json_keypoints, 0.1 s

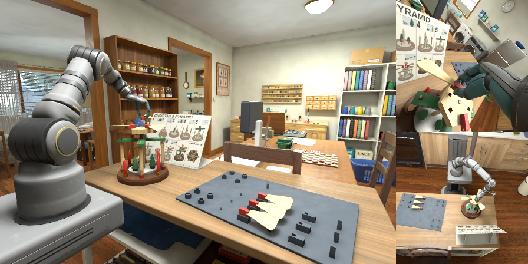R 525 191 1112, 13 -5 -99, 42 -90 10, 8, tips 12 30 105, 20 50 105, 5 51 106. Base. Camera -138 -523 1190, 84 53 -16, 53 -85 0
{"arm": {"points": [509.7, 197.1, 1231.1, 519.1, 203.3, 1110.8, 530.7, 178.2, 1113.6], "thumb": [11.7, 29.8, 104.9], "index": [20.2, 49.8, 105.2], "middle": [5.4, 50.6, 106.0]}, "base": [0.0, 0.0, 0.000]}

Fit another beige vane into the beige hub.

{"arm": {"points": [509.3, 198.7, 1225.4, 521.5, 201.6, 1105.7, 529.7, 183.5, 1107.8], "thumb": [12.7, 36.8, 102.9], "index": [19.2, 46.8, 104.2], "middle": [4.8, 47.1, 104.5]}, "base": [0.0, -0.1, 0.000]}
